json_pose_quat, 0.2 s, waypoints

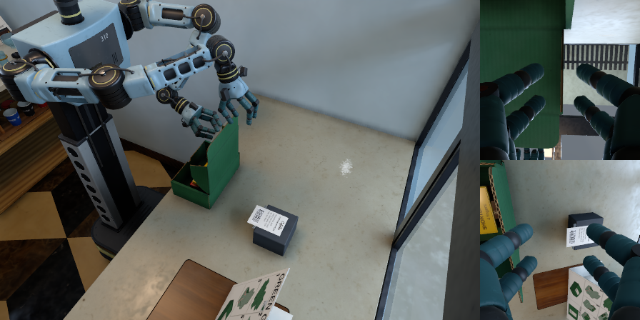R 620 44 340, 31 0 -95, 95 1 31, 49, tips 19 -33 131, 19 33 131, -19 32 131, -19 -32 131. L 466 119 163, 92 -4 -38, 5 100 0, 29, tips 19 23 131, 19 -23 131, -19 -23 131, -19 23 131. Base. Camera 985 -688 1024, -31 61 -73, 89 46 0
{"right": {"position": [0.620, 0.044, 0.340], "rotation": [0.112, 0.695, 0.702, 0.109], "gripper": 0.049, "thumb": [0.019, -0.033, 0.131], "index": [0.019, 0.033, 0.131], "middle": [-0.019, 0.032, 0.131], "ring": [-0.019, -0.032, 0.131]}, "left": {"position": [0.466, 0.119, 0.163], "rotation": [0.557, 0.018, 0.830, -0.014], "gripper": 0.029, "thumb": [0.019, 0.023, 0.131], "index": [0.019, -0.023, 0.131], "middle": [-0.019, -0.023, 0.131], "ring": [-0.019, 0.023, 0.131]}, "base": [0.000, 0.000, 0.000]}

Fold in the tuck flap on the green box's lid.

{"right": {"position": [0.620, 0.043, 0.328], "middle": [-0.019, 0.033, 0.131], "ring": [-0.019, -0.033, 0.131]}, "left": {"position": [0.493, 0.116, 0.157], "gripper": 0.022, "thumb": [0.019, 0.019, 0.130], "index": [0.019, -0.017, 0.129], "middle": [-0.019, -0.016, 0.129], "ring": [-0.019, 0.017, 0.129]}}
